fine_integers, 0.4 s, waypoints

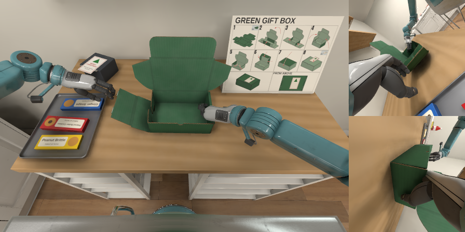R 502 -141 40, 81 -3 -59, 3 100 0, 3, tips 16 43 123, 22 61 124, 4 62 124. L 519 266 84, 16 -34 -93, 3 94 -34, 46, tips 15 -16 125, 21 -77 125, 4 -78 126. Base. Head 0 54. Camera 128 0 510, 58 0 -81, 0 -100 0
50202,-14101,3964,393,21982,-177,339,1637,4319,12295,2161,6127,12386,415,6188,12404,51902,26606,8431,84,29275,-5200,4620,1516,-1609,12456,2076,-7681,12530,402,-7775,12551,0,0,0,1,9503

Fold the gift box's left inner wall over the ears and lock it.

50228,-14236,3483,349,21825,-216,0,2020,7332,10589,2054,4317,11620,459,5005,11901,50463,23083,8144,-171,29249,-5173,4621,1556,-1593,12428,2072,-7704,12532,406,-7795,12498,0,-4,0,7,9501
